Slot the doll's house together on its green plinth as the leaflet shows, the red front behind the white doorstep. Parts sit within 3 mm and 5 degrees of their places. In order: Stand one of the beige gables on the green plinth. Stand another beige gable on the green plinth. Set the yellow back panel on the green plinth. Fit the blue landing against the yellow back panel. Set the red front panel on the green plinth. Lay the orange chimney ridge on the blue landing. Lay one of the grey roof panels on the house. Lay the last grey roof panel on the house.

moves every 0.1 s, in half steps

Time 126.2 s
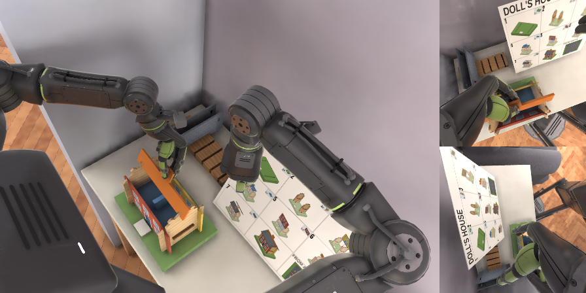C554 R526656357508573568491568427096t515488623i524606624m507606625r490540566l479539559e572624295 L482686362487579440437447444002t514463624i524447625m506446625r490457556l478458551e394632378

L498504499
L498502499502500499500
L498500499504500495500
L495496496510500486500
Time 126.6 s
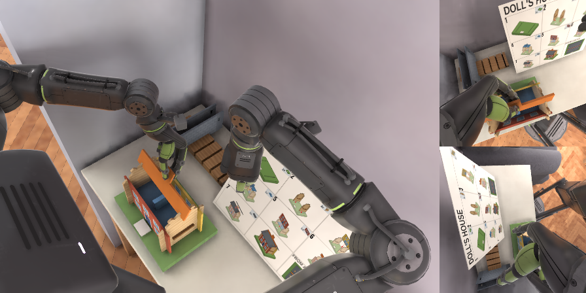C554 R526656357508573568491568427096t515488623i524606624m507606625r490540566l479539559e572624295 L482687363488580442437449442002t515463624i524447625m506446625r490457556l478458551e394632378

L488492490517500478500
L485492489518500474500
L485494487518500474500e449502490
L485498487520500475500e451504489
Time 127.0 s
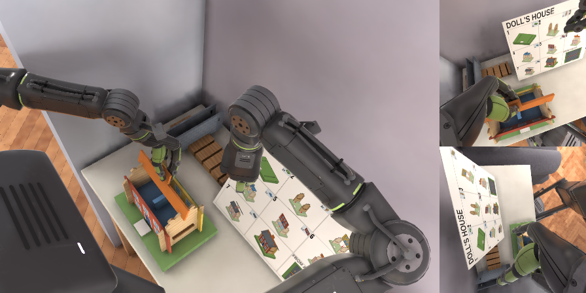C554 R526656357508573568491568427096t515488623i524606624m507606625r490540566l479539559e572624295 L480686361503588453429469437002t515463624i524447625m506446625r490457556l478458551e384633377

L485498487518500476500e454504488
L490498491510500486500e471506493
hold
hold
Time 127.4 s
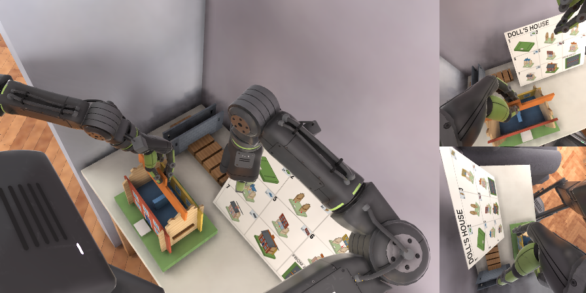C554 R526656357508573568491568427096t515488623i524606624m507606625r490540566l479539559e572624295 L478686360513591461426483435002t514463624i524448625m506446625r490457556l478458551e377634375

hold
hold
Lt502489497
hold
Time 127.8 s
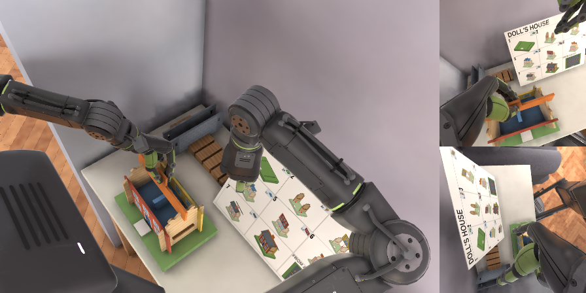C554 R526656357508573568491568427096t515488623i524606624m507606625r490540566l479539559e572624295 L478686360513591461426482435002t515463624i524447625m506446625r490457556l478458551e377634375

hold
hold
hold
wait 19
L495504494507500492500
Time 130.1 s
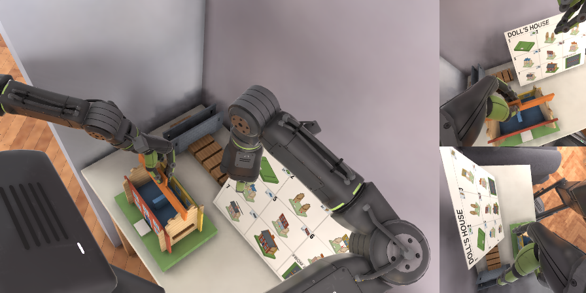C554 R526656357508573568491568427096t515488623i524606624m507606625r490540566l479539559e572624295 L478687360514591462426484434002t515463624i524447625m506446625r490457556l478458551e377634375

L490508491514500483500
L490508493510500486500
L495506494
L499504496501500498500
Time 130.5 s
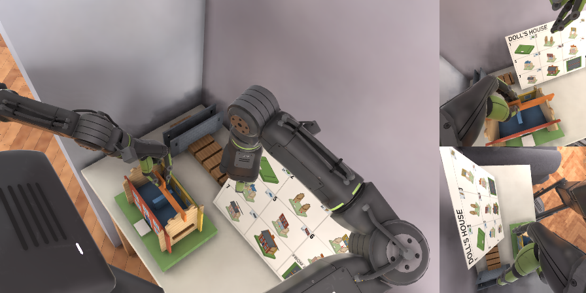C554 R526656357508573568491568427096t515488623i524606624m507606625r490540566l479539559e572624295 L477689359521592467425493434002t515463624i524448625m506446625r490457556l478458551e373637374

L499504498501500498500
hold
L499500498
hold
hold
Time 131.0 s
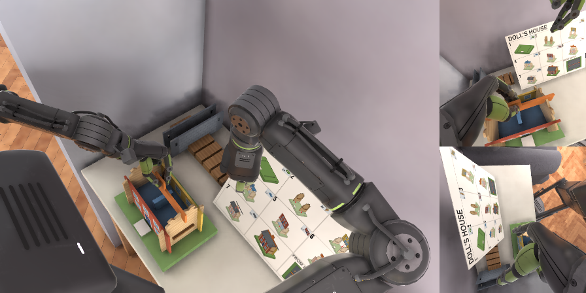C554 R526656357508573568491568427096t515488623i524606624m507606625r490540566l479539559e572624295 L477689359521592467425494434002t515463624i524448625m506446625r490457556l478458551e373638374

hold
hold
hold
L499500498
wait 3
Lt502492497i499505498m500503498
L499498498t500498500i500501500m500501500
Lt500502500i500498500m500499500
Lt500504500i500496500m500497500
Lt500506500i500492500m500493500r500500501l500501501
Li500492500m500492500r500501502l500502503
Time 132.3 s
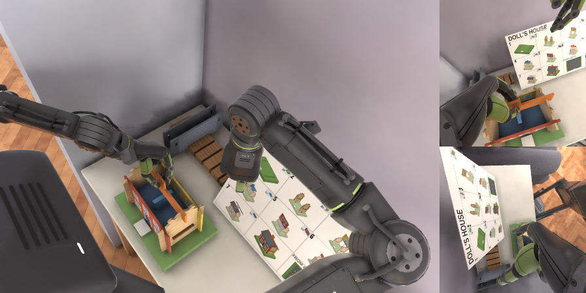C554 R526656357508573568491568427096t515488623i524606624m507606625r490540566l479539559e572624295 L477689359521592467425494434010t515467624i524443625m506442625r490457556l478458551e373638374

Lt500502500m500495500r500502506l501502505
Lr500501504l501501503
Ll501502503
Lm501500500r500500502l501502503
hold
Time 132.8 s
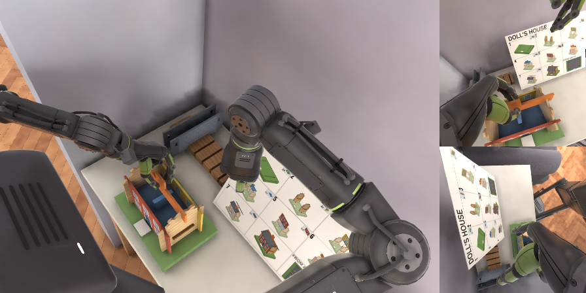C554 R526656357508573568491568427096t515488623i524606624m507606625r490540566l479539559e572624295 L477689359521592467425494434018t515470624i524437625m506437625r490459562l479462557e373638374

Lr500500502
Lr500500502l500499501
Lr500500502
Ll500499501
Lr500501501l500500501
Lr500501501
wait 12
L500470500
